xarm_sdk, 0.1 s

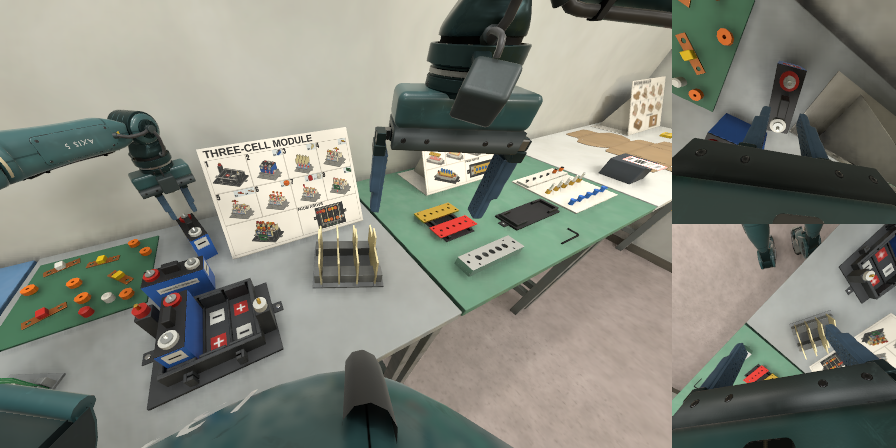R 344 -78 336, 0 0 -100, 0 100 0, 110. L 532 451 138, 0 -1 -100, 76 -65 1, 38. Base. Camera 113 9 495, 75 8 -66, 10 -99 0
right.set_servo_cartesian([343.9, -77.7, 335.7, 180.0, 0.0, 180.0])
right.set_gripper_position(850)
left.set_servo_cartesian([532.5, 451.4, 138.1, 179.6, 0.2, 49.8])
left.set_gripper_position(292)
base.move(0.0, 0.0, 0.0)

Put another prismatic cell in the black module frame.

right.set_servo_cartesian([343.9, -77.8, 335.8, 180.0, 0.0, 180.0])
left.set_servo_cartesian([532.7, 451.0, 136.1, 179.5, 0.1, 49.7])
base.move(-0.1, -0.2, 0.0)
